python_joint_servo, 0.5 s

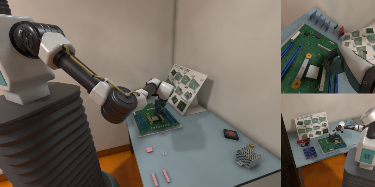R joints -4 51 92 73 -54 -36, 415 -450 56, 2 1 -100, 87 50 3, 8, tips 14 36 123, 25 57 126, 6 59 125, -10 40 63, -21 39 56. Torso joints 424. Base. Camera -276 -680 510, 81 42 -41, 43 -90 -6
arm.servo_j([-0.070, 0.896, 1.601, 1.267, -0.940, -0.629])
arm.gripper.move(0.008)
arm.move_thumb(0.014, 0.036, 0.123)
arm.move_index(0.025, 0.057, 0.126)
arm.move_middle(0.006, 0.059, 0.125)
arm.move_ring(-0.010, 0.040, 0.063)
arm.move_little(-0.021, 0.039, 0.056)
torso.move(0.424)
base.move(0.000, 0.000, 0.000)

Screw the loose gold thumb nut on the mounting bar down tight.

arm.servo_j([-0.182, 0.705, 1.777, 0.396, -0.919, 0.483])
arm.gripper.move(0.000)
arm.move_thumb(0.017, 0.048, 0.119)
arm.move_index(0.022, 0.048, 0.122)
arm.move_middle(0.005, 0.051, 0.122)
arm.move_ring(-0.010, 0.041, 0.057)
arm.move_little(-0.021, 0.041, 0.052)
base.move(0.000, 0.000, -0.001)
